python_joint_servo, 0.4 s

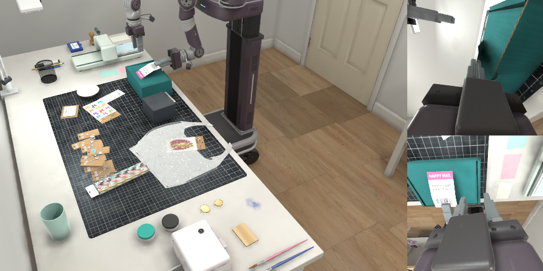R joints -23 52 20 78 0 31 15, 476 -14 183, -1 -1 -100, 14 -99 0, 40. L joints -37 69 77 48 37 -96 -81, 419 86 118, 99 0 -10, -10 0 -99, 0. Torso joints 837. Base. Camera 970 1635 1011, -36 -68 -64, -88 47 0
right.servo_j([-0.400, 0.900, 0.352, 1.361, -0.002, 0.544, 0.259])
right.gripper.move(0.040)
left.servo_j([-0.652, 1.208, 1.352, 0.843, 0.652, -1.678, -1.414])
left.gripper.move(0.000)
torso.move(0.837)
base.move(0.000, 0.000, 0.000)

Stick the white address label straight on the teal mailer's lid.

right.servo_j([-0.502, 1.220, 0.201, 0.991, 0.005, 0.741, 0.498])
left.servo_j([-0.656, 1.305, 1.310, 0.781, 0.653, -1.670, -1.416])
